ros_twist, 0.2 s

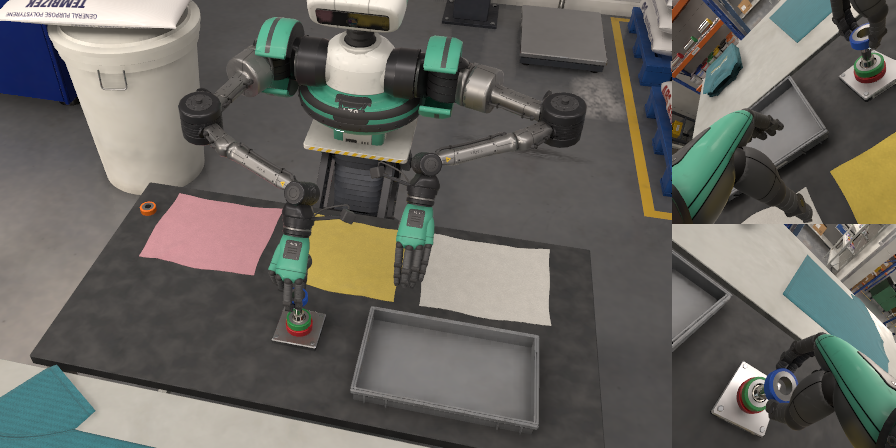R 591 -4 115, 1 0 -100, 100 1 1, 40, tips 16 19 124, 24 73 125, 6 75 125, -10 42 56, -22 42 51. L 460 199 138, 0 0 -100, -100 0 0, 96, tips 15 12 123, 21 -106 124, 4 -106 125, -13 -107 122, -28 -104 102. Base. Camera 1518 296 1193, -72 -17 -67, -24 97 1

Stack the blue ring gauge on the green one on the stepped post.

right_twist: {linear: {x: -0.001, y: 0.002, z: -0.090}, angular: {x: 0.00, y: 0.00, z: 0.00}}
right_gripper: {position: 0.025}
right_thumb: {thumb_x: 0.000, thumb_y: 0.000, thumb_z: 0.000}
right_index: {index_x: 0.000, index_y: 0.000, index_z: 0.000}
right_middle: {middle_x: 0.000, middle_y: 0.000, middle_z: 0.000}
right_ring: {ring_x: 0.000, ring_y: 0.000, ring_z: 0.000}
right_little: {little_x: 0.000, little_y: 0.000, little_z: 0.000}
left_twist: {linear: {x: 0.000, y: 0.000, z: 0.000}, angular: {x: 0.00, y: 0.00, z: 0.00}}
left_gripper: {position: 0.096}
left_thumb: {thumb_x: 0.000, thumb_y: 0.000, thumb_z: 0.000}
left_index: {index_x: 0.000, index_y: 0.000, index_z: 0.000}
left_middle: {middle_x: 0.000, middle_y: 0.000, middle_z: 0.000}
left_ring: {ring_x: 0.000, ring_y: 0.000, ring_z: 0.000}
left_little: {little_x: 0.000, little_y: 0.000, little_z: 0.000}
cmd_vel: {linear: {x: 0.000, y: 0.000}, angular: {z: 0.00}}
